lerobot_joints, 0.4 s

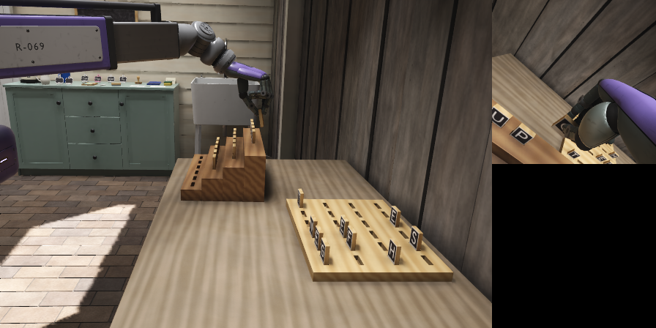R joints -50 93 152 -44 -64 58, 608 494 218, 24 -7 -97, 97 3 24, 4, tips 16 38 122, 21 58 122, 4 56 124, -9 31 78, -18 32 70. Torso joints 658. Base. Camera 526 -543 382, 5 96 -29, 100 -4 3
{"j1.pos": -50.5, "j2.pos": 92.7, "j3.pos": 152.3, "j4.pos": -43.8, "j5.pos": -64.1, "j6.pos": 57.7, "grip.pos": 4, "thumb_x.pos": 15.6, "thumb_y.pos": 38.2, "thumb_z.pos": 122.2, "index_x.pos": 20.7, "index_y.pos": 58.5, "index_z.pos": 121.7, "middle_x.pos": 3.8, "middle_y.pos": 55.6, "middle_z.pos": 123.9, "ring_x.pos": -8.8, "ring_y.pos": 31.3, "ring_z.pos": 78.0, "little_x.pos": -18.2, "little_y.pos": 32.2, "little_z.pos": 70.2, "t1.pos": 657.9, "forward.pos": 0.0, "left.pos": 0.0, "turn_left.pos": 0.0}

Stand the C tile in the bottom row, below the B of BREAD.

{"j1.pos": -59.9, "j2.pos": 93.3, "j3.pos": 174.8, "j4.pos": -49.3, "j5.pos": -70.8, "j6.pos": 64.1, "grip.pos": 0, "thumb_x.pos": 15.4, "thumb_y.pos": 44.8, "thumb_z.pos": 120.2, "index_x.pos": 21.5, "index_y.pos": 55.0, "index_z.pos": 121.1, "middle_x.pos": 4.2, "middle_y.pos": 50.0, "middle_z.pos": 121.5, "ring_x.pos": -8.9, "ring_y.pos": 31.2, "ring_z.pos": 76.9, "little_x.pos": -17.9, "little_y.pos": 32.5, "little_z.pos": 70.9, "t1.pos": 657.9, "forward.pos": -0.1, "left.pos": 0.0, "turn_left.pos": 0.0}
